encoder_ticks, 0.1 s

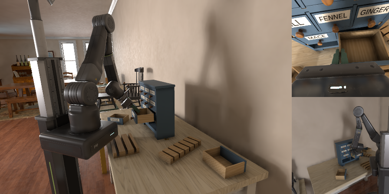R joints -91 40 122 74 -35 -25, 196 334 937, 55 41 -73, 60 -80 0, 5. Torso joints 536. Base. Camera 642 -585 1252, -38 90 -21, 93 38 -4
1013,2504,3440,2885,1646,1762,5,536,0,0,2048

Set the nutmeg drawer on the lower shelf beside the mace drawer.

1021,2502,3436,2885,1649,1752,0,536,0,0,2048
